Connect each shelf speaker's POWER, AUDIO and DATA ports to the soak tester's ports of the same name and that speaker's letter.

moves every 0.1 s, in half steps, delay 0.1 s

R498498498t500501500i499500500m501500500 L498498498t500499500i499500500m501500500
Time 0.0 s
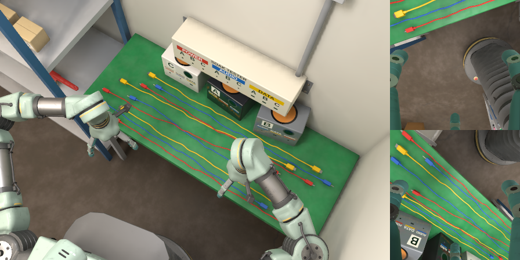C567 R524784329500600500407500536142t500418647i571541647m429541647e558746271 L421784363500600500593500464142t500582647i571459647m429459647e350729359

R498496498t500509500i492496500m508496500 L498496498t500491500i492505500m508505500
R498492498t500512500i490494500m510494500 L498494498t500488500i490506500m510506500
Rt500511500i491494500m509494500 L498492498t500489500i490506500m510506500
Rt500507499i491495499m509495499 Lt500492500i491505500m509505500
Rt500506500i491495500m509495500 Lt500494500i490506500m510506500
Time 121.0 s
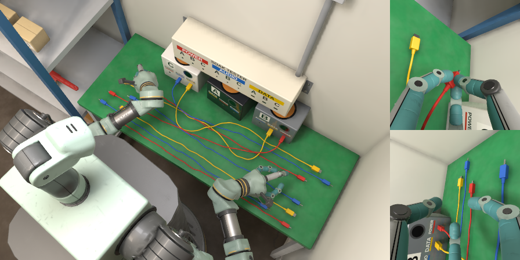C567 R560815336587543526457590495045t500470647i526515647m474515647e518783252 L436816444478555581484416552005t500506646i514496647m490496648e388790363

R487504469499550510500 L513490485502548500500
R485510468497550510500 L515492485502548500500
R479514468497548510500 L518496484502550500500
R473516469497548510500 L520500484502550500500
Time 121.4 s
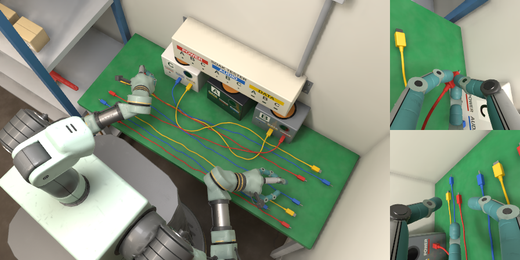C567 R558817330588548501452587507045t500470647i526515647m474515647e505790260 L439814442501554584499416554005t500506646i514496647m490496648e373787368

R467522467497548510500 L520508482502550500500
R461526468497548510500e424518563 L524516480502550500500
R457532468497548510500 L530530479502550500500
R453534469499548510500 L538542482502548500500i485504493m515506492
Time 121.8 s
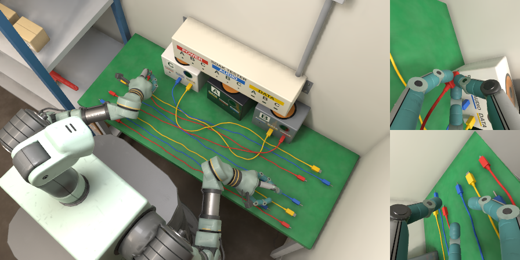C567 R552822325581553476451585520045t500470647i526515647m474515647e492793269 L444817439525553581515415550005t500506646i514496647m490496648e362780375

R453536469499544510500 L547552496502542500500m514505492
R454534472499538510500 L551552511502534500500t500494497m515506492
R462528476497530508500 L546540524502522500500t500493496i483505492m517507490
R471520483497522506500 L536524526500512500500t500492496i482506491m518508490
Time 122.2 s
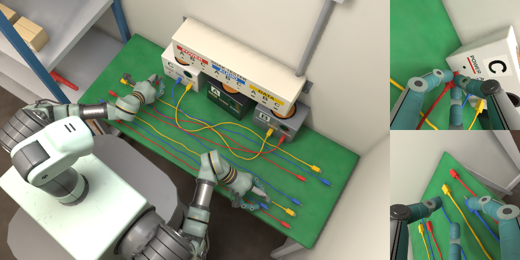C567 R544828320571557458452582530045t500470647i526515647m474515647e481794277 L453826440541552575525414545005t500506645i514496647m490496647e362777381

R483510490 L520508518m517507490
Lt500495498i486504494m514505493
R496500496
Lt500495497m514505492
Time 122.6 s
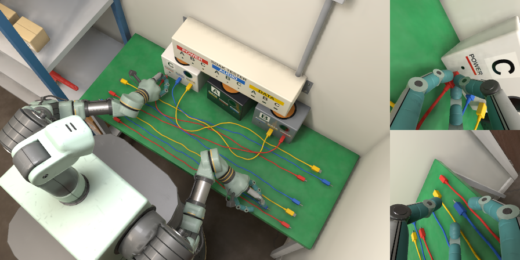C567 R542830319568557454452582532045t500470647i526515647m474515647e478794279 L455828442543552574526415545005t500506646i514496648m490496648e365777382

hold
hold
hold
R502498498
R504500496 L502496496
